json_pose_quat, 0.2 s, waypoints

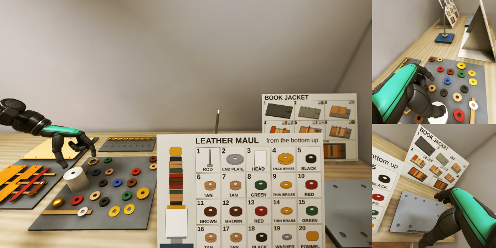R 379 -425 251, 0 0 -100, 97 -26 0, 96, tips 15 -12 123, 21 106 124, 4 106 125, -13 107 122, -28 104 102. L 494 391 132, -34 -32 -88, -70 72 1, 44, tips 15 -6 124, 15 -87 125, 6 -43 74, -10 -40 66, -22 -39 60. Base. Camera 158 6 465, 87 6 -49, 7 -100 -1
{"right": {"position": [0.379, -0.425, 0.251], "rotation": [0.002, -0.794, -0.608, 0.001], "gripper": 0.096, "thumb": [0.015, -0.012, 0.123], "index": [0.021, 0.106, 0.124], "middle": [0.004, 0.106, 0.125], "ring": [-0.013, 0.107, 0.122], "little": [-0.028, 0.104, 0.102]}, "left": {"position": [0.494, 0.391, 0.132], "rotation": [0.225, 0.365, -0.899, 0.088], "gripper": 0.044, "thumb": [0.015, -0.006, 0.124], "index": [0.015, -0.087, 0.125], "middle": [0.006, -0.043, 0.074], "ring": [-0.010, -0.040, 0.066], "little": [-0.022, -0.039, 0.060]}, "base": [0.000, 0.000, 0.000]}

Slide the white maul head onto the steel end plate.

{"right": {"position": [0.379, -0.426, 0.251], "rotation": [0.003, -0.791, -0.612, 0.003]}, "left": {"position": [0.479, 0.425, 0.102], "rotation": [0.230, 0.357, -0.901, 0.085], "middle": [0.006, -0.043, 0.075], "little": [-0.021, -0.040, 0.059]}, "base": [-0.001, 0.000, -0.001]}
